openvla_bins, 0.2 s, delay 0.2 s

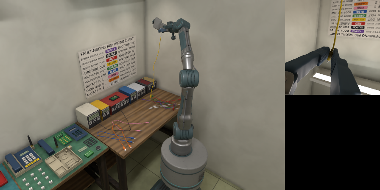R 136 -494 1528, -52 -15 84, -85 13 -50, 10. Base. Camera 1087, -1 -86 -51

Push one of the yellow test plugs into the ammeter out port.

125 128 123 128 126 128 22 128 128 128
